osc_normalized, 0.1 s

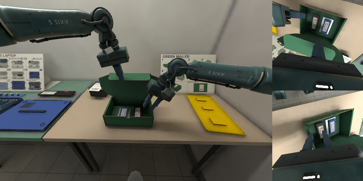R 443 -64 113, 1 42 -91, 3 91 42, 31. L 498 63 233, 11 -21 -97, 3 98 -21, 0. Base. Camera 119 -1 405, 84 -1 -54, -1 -100 0

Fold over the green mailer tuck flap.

[0.047, -0.080, 0.048, 0.000, 0.000, 0.000, 1.00, 0.018, 0.080, 0.076, -0.019, 0.078, -0.019, 0.99, 0.000, 0.000, 0.000]
